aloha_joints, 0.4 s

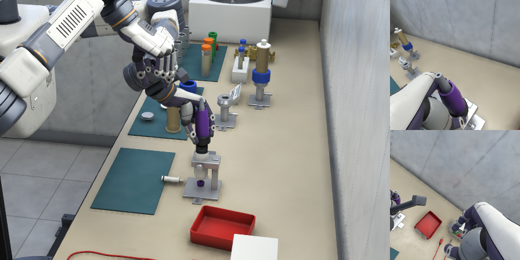R joints 122 56 -80 115 -90 97 -122, 471 -223 375, 0 0 -100, 100 0 0, 15, tips 15 26 124, 15 68 125, 6 44 74, -10 40 66, -22 39 59. L joints 100 5 -97 98 62 -105 156, 548 -46 161, 35 -22 -91, -53 -85 0, 31, tips 15 -23 124, 24 -69 125, 6 -70 125, -10 -42 56, -22 -41 51. Torso joints 596. Camera 713 -1379 897, -12 87 -47, 99 15 2
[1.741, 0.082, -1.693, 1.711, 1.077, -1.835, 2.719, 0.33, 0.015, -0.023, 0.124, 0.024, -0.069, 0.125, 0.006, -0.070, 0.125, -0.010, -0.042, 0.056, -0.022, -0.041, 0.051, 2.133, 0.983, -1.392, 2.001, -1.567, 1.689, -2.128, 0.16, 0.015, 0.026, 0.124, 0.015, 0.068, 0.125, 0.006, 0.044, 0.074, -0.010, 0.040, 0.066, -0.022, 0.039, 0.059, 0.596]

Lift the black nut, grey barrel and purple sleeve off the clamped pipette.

[1.864, 0.099, -1.654, 1.703, 1.187, -1.845, 2.662, 0.17, 0.018, -0.056, 0.113, 0.022, -0.053, 0.120, 0.006, -0.053, 0.119, -0.011, -0.042, 0.056, -0.021, -0.041, 0.051, 2.132, 0.982, -1.393, 2.002, -1.568, 1.688, -2.125, 0.16, 0.015, 0.026, 0.124, 0.015, 0.068, 0.125, 0.006, 0.044, 0.074, -0.010, 0.040, 0.067, -0.021, 0.039, 0.059, 0.595]
